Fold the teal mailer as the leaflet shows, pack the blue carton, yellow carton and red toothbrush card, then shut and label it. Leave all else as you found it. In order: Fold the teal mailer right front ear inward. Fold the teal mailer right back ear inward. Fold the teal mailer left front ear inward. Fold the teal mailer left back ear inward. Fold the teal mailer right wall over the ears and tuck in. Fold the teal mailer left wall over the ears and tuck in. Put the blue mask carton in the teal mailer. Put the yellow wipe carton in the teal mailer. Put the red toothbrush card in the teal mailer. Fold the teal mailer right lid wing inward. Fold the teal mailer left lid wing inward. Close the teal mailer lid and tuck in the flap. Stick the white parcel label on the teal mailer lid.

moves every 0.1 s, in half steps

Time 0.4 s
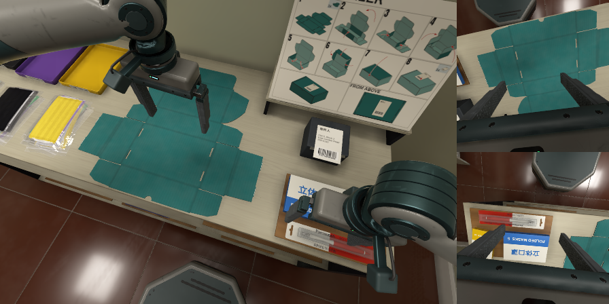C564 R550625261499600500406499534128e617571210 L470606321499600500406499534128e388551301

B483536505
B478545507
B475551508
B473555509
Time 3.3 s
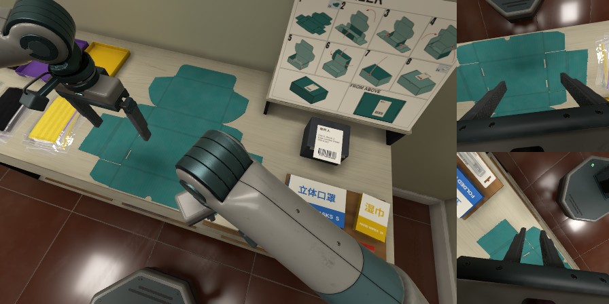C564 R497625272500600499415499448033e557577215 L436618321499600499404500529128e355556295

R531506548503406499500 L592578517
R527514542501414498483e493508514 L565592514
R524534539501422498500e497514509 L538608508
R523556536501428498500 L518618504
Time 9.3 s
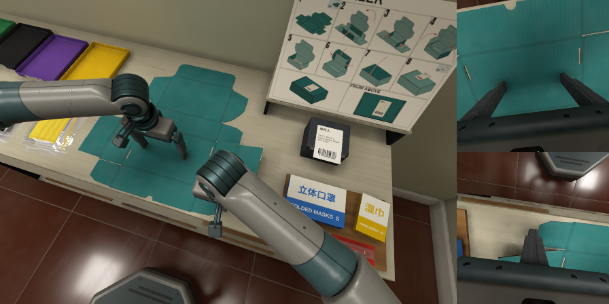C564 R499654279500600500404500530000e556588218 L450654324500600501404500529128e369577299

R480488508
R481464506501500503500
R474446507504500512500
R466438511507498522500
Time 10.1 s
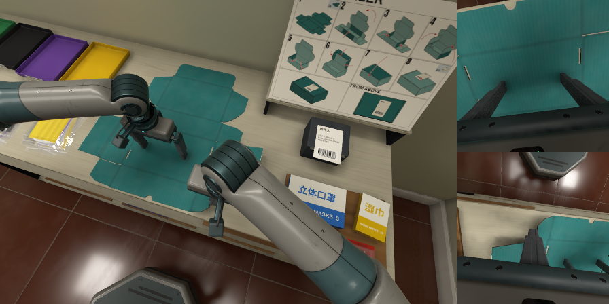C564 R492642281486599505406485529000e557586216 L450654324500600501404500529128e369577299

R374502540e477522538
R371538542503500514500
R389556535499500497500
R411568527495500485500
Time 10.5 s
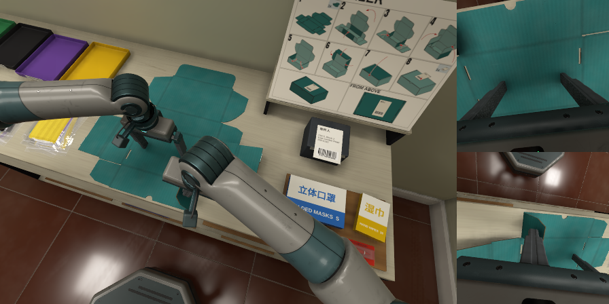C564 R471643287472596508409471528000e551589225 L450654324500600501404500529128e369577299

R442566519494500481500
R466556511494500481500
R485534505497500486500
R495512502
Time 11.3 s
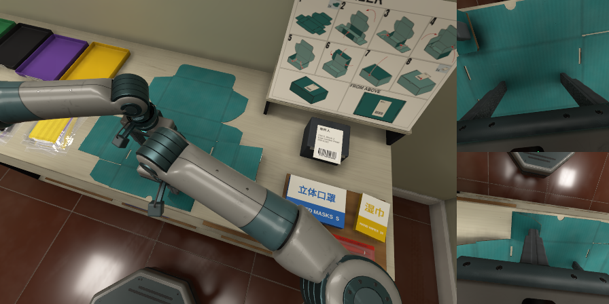C564 R465644290487599505405486529000e541584236 L450654324500600501404500529128e369577299

R540400530496500488500e479432509
R565430554494500487500e482452508
R587458575495500485500
R598474586495500485500
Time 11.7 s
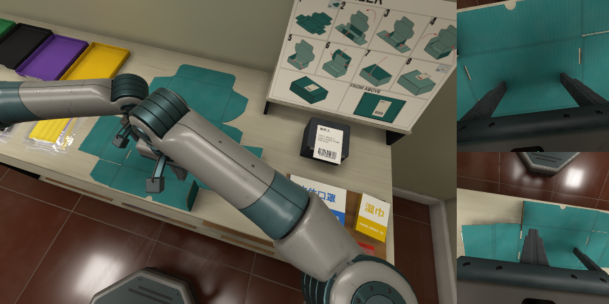C564 R473630296493600502405493530000e538575237 L450654324500600501404500529128e369577299

R605484590496500488500
R609490592497500490500
R611498593
R608504594500500494500
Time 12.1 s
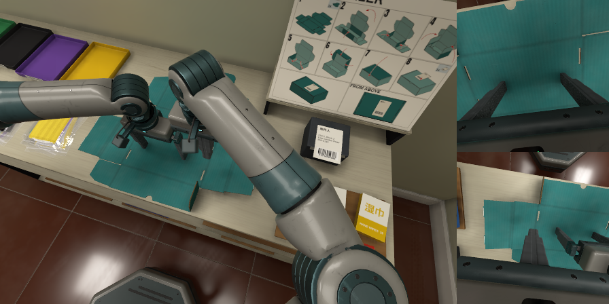C564 R490628310498600500405498530000e535574240 L450654324500600501404500529128e369577299

R608508594e466502528
R608512594e458500533
R600526586
R589544576
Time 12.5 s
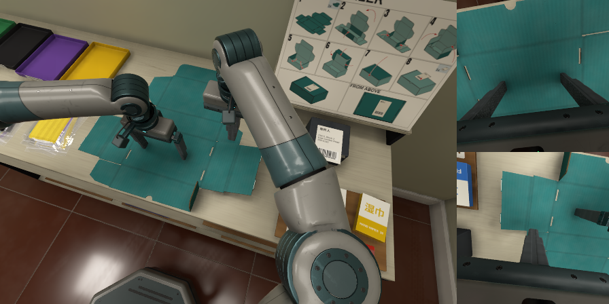C564 R504629323499600499405499530000e529574245 L450654324500600501404500529128e369577299

R568576559
R548600543
R528586528
hold
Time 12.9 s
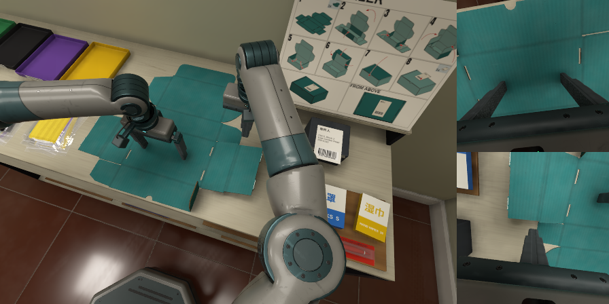C564 R515642332499600499405500530000e525581249 L450654324500600501404500529128e369577299

hold
R501510503
hold
hold
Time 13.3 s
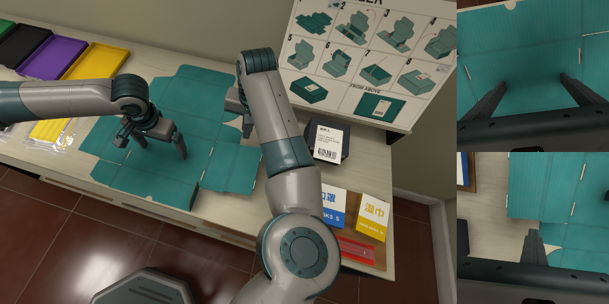C564 R516644333500600500405500530000e525583249 L450654324500600501404500529128e369577299

hold
hold
R500502500
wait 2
R498532506500498500500
R497558509
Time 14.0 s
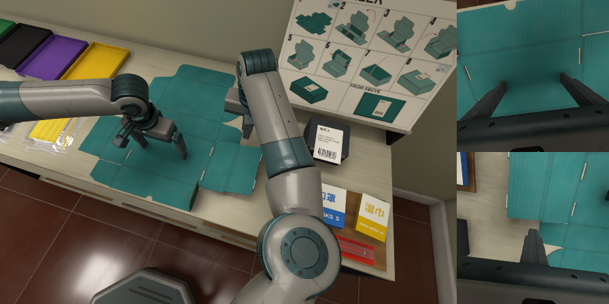C564 R516645333500600500405500530000e525584249 L450654324500600501404500529128e369577299

R497568509
R495556507500498500500
R489534507
R481516506
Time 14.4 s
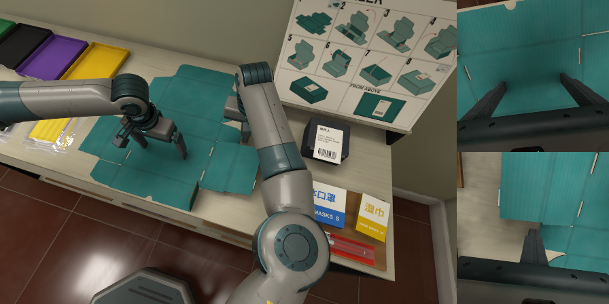C564 R515654335500600500404500529000e524589250 L450654324500600501404500529128e369577299

R479488505
R483464504501500503500e488476510
R476446506503500510500
R469440508505500521500
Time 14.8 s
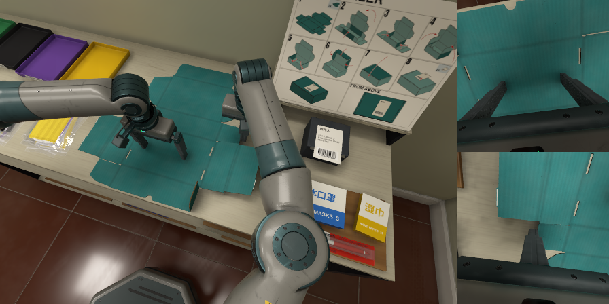C564 R514651335500600500404500529000e523586250 L450654324500600501404500529128e369577299

R455440513510498531500
R440446518511498538500
R414456525512498543500
R389470533512498543500
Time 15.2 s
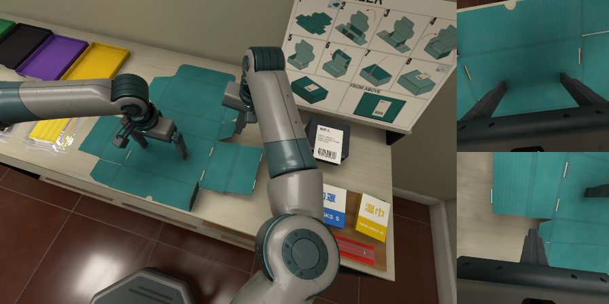C564 R507641337483598505406482528000e524584249 L450654324500600501404500529128e369577299

R377496537
R380518536505500515500e452520531
R392548532500500496500e435518536
R412572525496500483500e428520539
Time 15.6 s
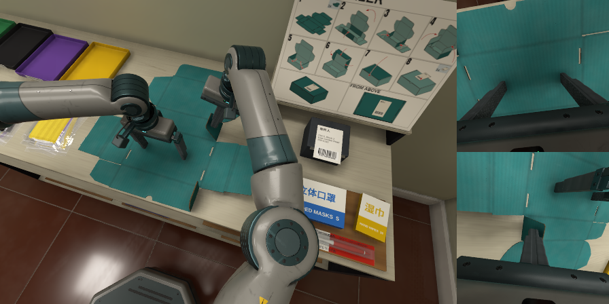C564 R488643343472596508408471527000e518588253 L450654324500600501404500529128e369577299

R441572516493500478500
R467558509494500481500
R485536505497500486500
R495512502 L495530496
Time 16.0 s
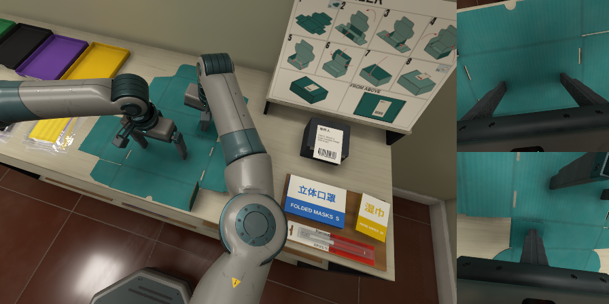C564 R481652345482598505406481528000e510590258 L450654324500600501404500529128e369576299

R500462500498500493500 L495494496
R503416499496500492515 L491454497498502499485
R499380491496500488500 L471426491
R487370478497500486540 L448408485500500500460
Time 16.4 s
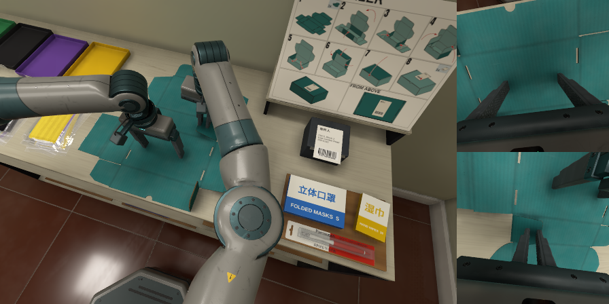C564 R482644345486599504405486528015e507584259 L449651325500600500404500529113e367574299

R456398452496500483540e489434496 L414424474502500501472e418450497
R428438430494500481540 L389452471500500500468
R411482413494500483540 L373470470
R405514407495500485540 L364478469498498499471
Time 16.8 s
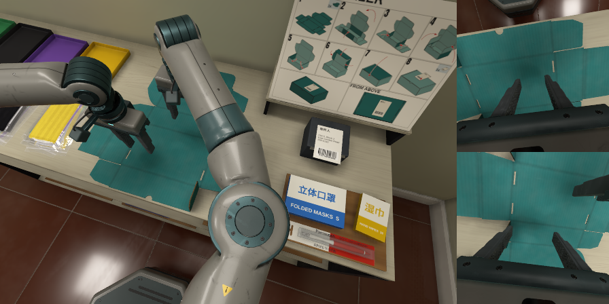C564 R473631337496600502404496528095e508575257 L434641320501600501404500529056e351567299

R413548408497500490533 L361480467
R427578415e526538495 L361482467499498502479e367490480
R451604437e520554497 L365486467e372494476
R472614462e513562500 L369498468499500502495e378502472
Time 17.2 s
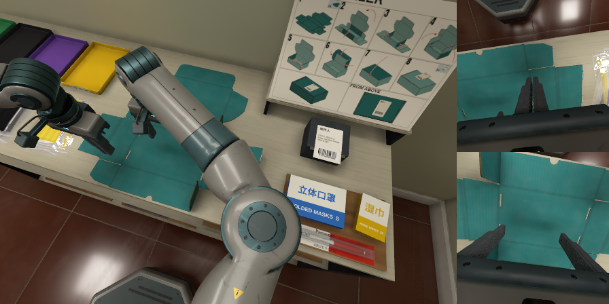C564 R461641324501600501404501528128e512578256 L412638316501600501404500528004e329565296

R488602481 L378526472e388520473
R496580492 L392550475497500501500
R498560495 L424548480
R500550496 L457532488
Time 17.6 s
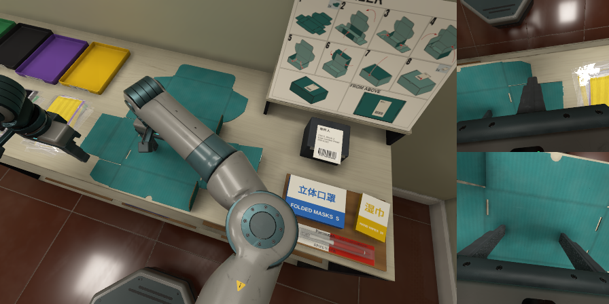C564 R459654322500600501404500528128e513586256 L395643312501600500404501529000e312568292

R501538496
hold
hold
hold
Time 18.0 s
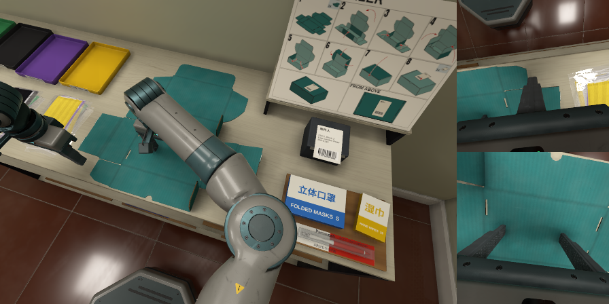C564 R459654322500600501404500528128e513586256 L393645311500600500404500528000e310570291

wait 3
L502498501
hold
hold
L501528503
L501556503
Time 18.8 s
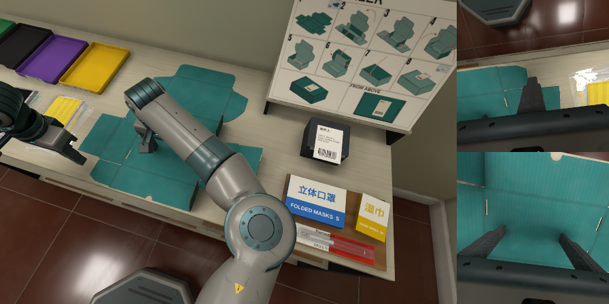C564 R459654322500600501404500528128e513586256 L393645311500600500404500528000e311570291

L502566501
L504556500
L511534498
L519514494
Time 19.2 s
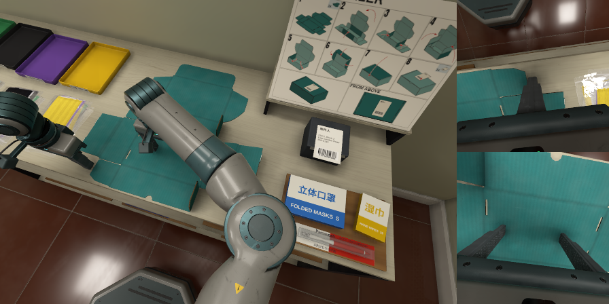C564 R459654322500600501404500528128e513586256 L393655311500600500404500528000e311575293

L521486495
L518464496e513476500
L524446494497500490500e494476493
L531440490495500479500e481482489
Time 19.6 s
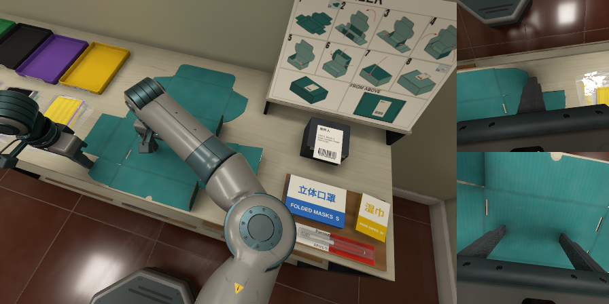C564 R459654322500600501404500528128e513587256 L394651311500600500404500528000e313573293

L545440487490502469500
L562444483489502460500
L586454475486502456500
L610468468486500456500
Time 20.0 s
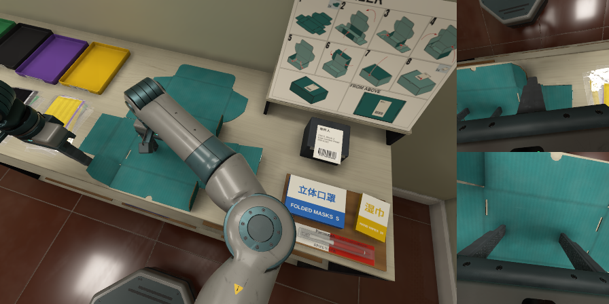C564 R459654322500600501404500528128e513587256 L400642309514599496405515528000e309572291

L620494466e540518519
L620516466495500485500
L608550468501500503500
L589570473505500515500
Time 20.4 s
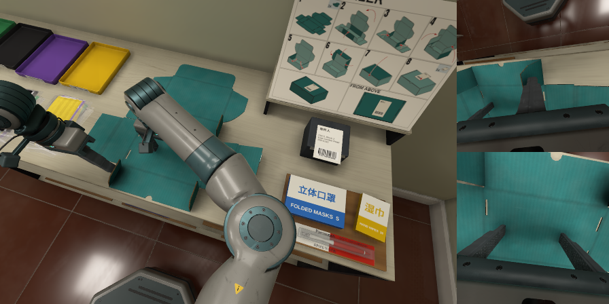C564 R459654322500600501404500528128e513587256 L420643303528596491408529527000e318575295

L560570482508500520500
L534556489506500519500
L515536495505500515500
R501538496 L504512500
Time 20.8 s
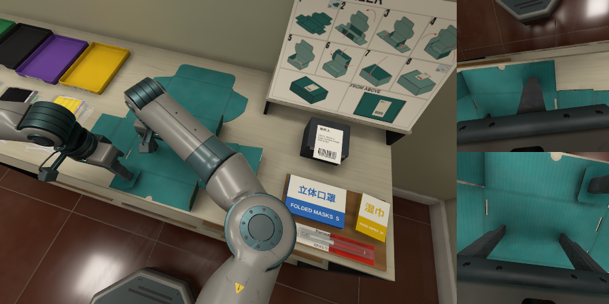C564 R459654322500600501404500528128e513587256 L427652301519598494406520528000e331576299

L499468502502500507500
L497428503502500507500e514448492
L493392502503500510500
L485384494504500512500
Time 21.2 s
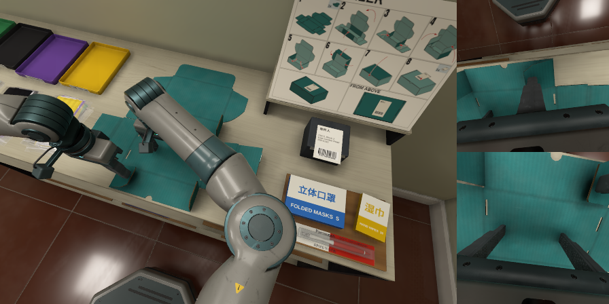C564 R459654322500600501404500528128e513587256 L427647301515599496405515528000e334569298

L459408478503500514500
L435442463504500517500
L414478451504500517500
L413504448504500517500
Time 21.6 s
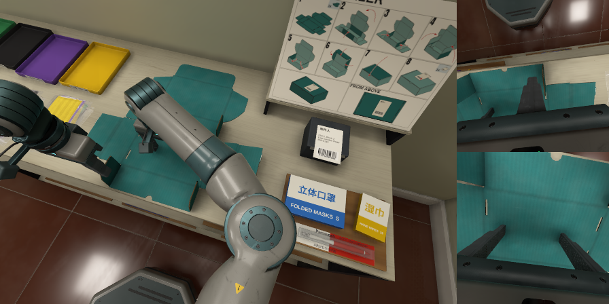C564 R459654322500600501404500528128e513587256 L419633297506600499404506528000e330561295

L432532464503500514500e469498493
L461550483e487514501
L488552508e502522507
L502542524
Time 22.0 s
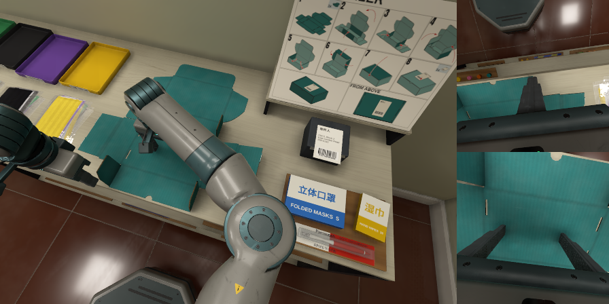C564 R459654322500600501404500528128e513587256 L410638293501600501404500528000e326561294

L507520526
L508502524
L510486531
L513472545
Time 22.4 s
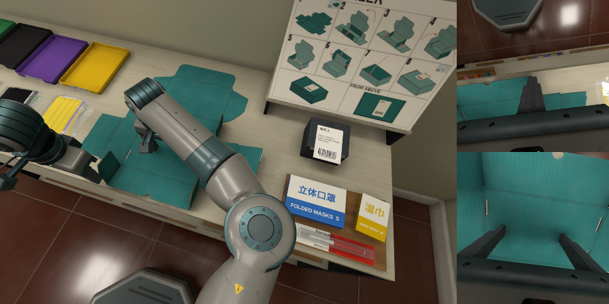C564 R459654322500600501404500528128e513587256 L411640296500600499404500528000e327563295

L519468563
L525470576
L528480585
L528492590e538502508
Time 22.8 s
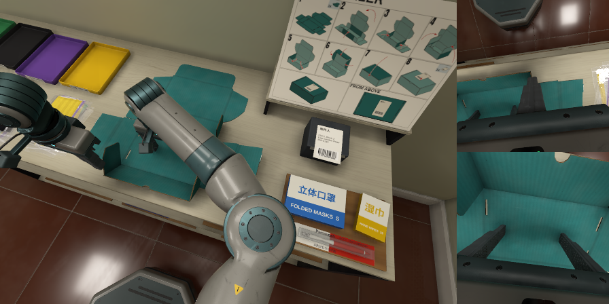C564 R459654322500600501404500528128e513587256 L414635305500600499404500529000e331562295

L527508589
L524520584
L523528577
L520526567
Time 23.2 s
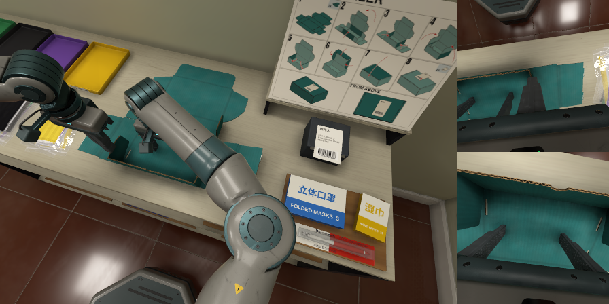C564 R459654322500600501404500528128e513587256 L418636318500600499404500528000e336564297

L516490559
L513454556
L503442565
L491454580e524486498
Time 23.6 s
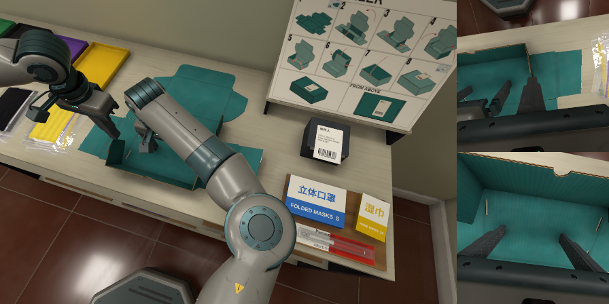C564 R459654322500600501404500528128e513587256 L420632328500600500404500528000e341564297

L478480599e523500502
L470502610
L465516617
L462522620
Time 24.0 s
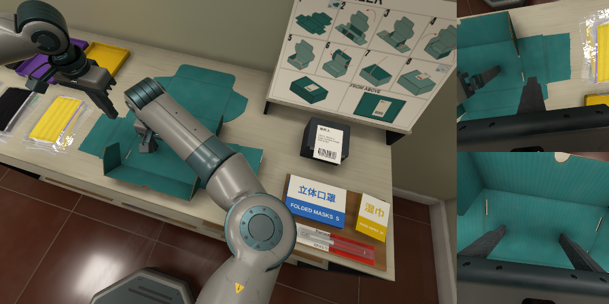C564 R459654322500600501404500528128e513586256 L416630344500600499404500529000e344565298

L463532616
L466542607
L473568590
L480584570
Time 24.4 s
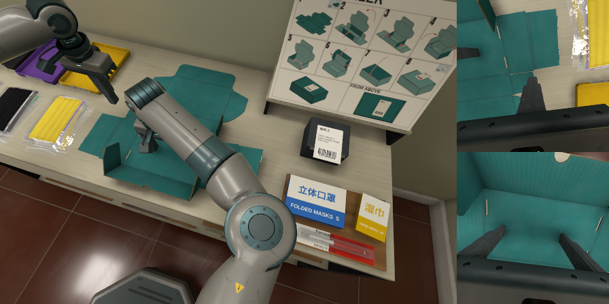C564 R459654322500600501404500528128e513586256 L410636361500600499404501528000e351571300

L488572544e530544507
Le516522502
hold
L501508503
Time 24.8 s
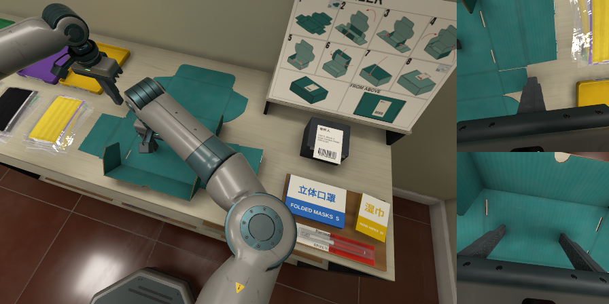C564 R459654322500600501404500528128e513587256 L409644366500600500404500529000e355576301

hold
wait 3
L500502500
hold
hold
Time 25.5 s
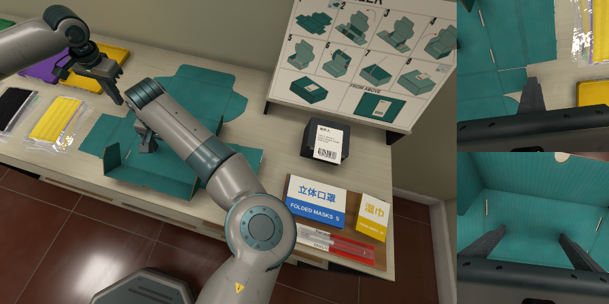C564 R459654322500600501404500528128e513587256 L409645366500600500404500528000e355576301

L502532501
L503558499
L503568499
L504556500
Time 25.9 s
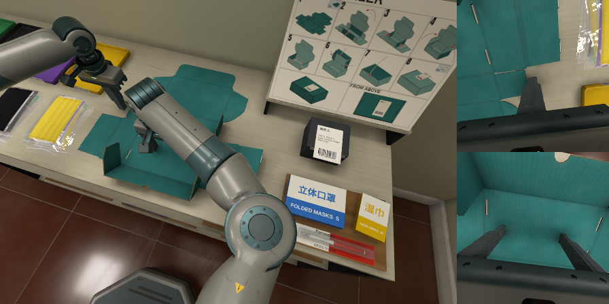C564 R459654322500600501404500528128e513587256 L409651366500600500404500528000e354580301

L511536498
L519516494
L519488494
L517466494
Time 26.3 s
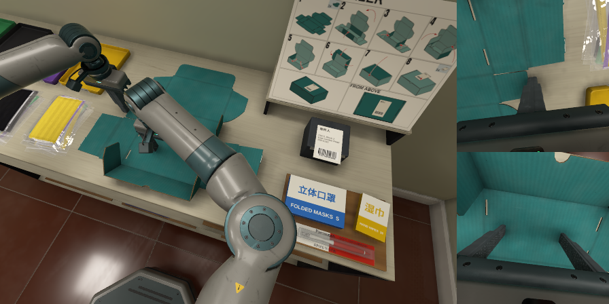C564 R459654322500600501404500528128e513587256 L410655366500600500404500528000e355582301

L522448491497502490500
L531440490493502478500
L546440485490502469500e487488500
L561446480487502461500e489492500
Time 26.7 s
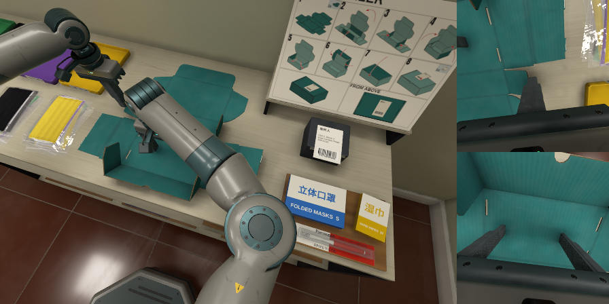C564 R459654322500600501404500528128e513587256 L413645365509600498405509528000e354579301

L587454473486502456500
L611470465486500456500
L623496463
L620520464495500485500
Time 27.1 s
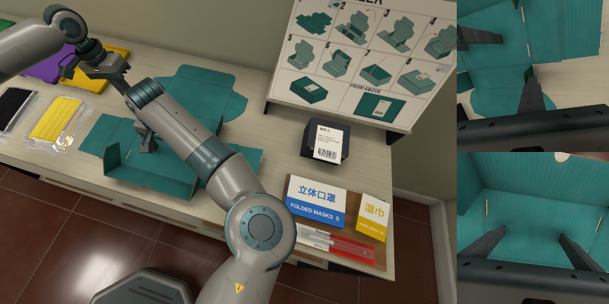C564 R459654322500600501404500528128e513586256 L430641360528595492409530527000e354580301

L608550468500500504500
L589570473504500517500
L560572482507500522500e588516488
L534558489508500520500e566512490
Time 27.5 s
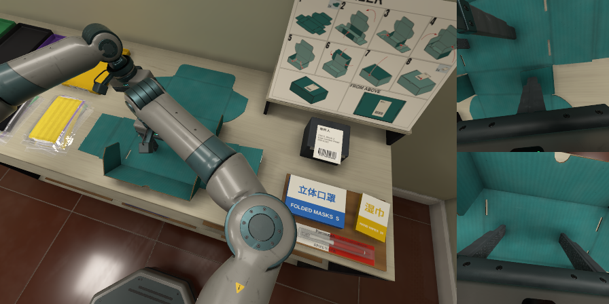C564 R459654322500600501404500528128e513586256 L443651356521598493407522528000e368584300

L514534497
L504510500504500508500
L500468500502500507500
L496428500501500509500
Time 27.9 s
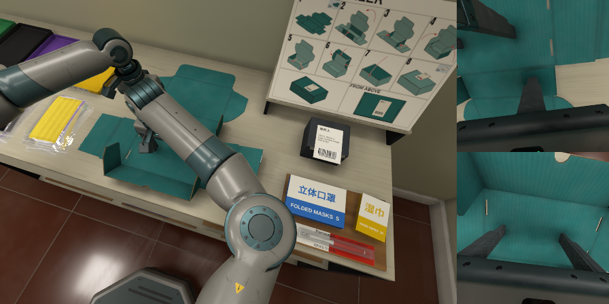C564 R459654322500600501404500528128e513587256 L444651356516599495405516528000e372583299

L490392503503504510500
L479382505505510510500
L458406510505530510500
L432438515505552508500e484462498
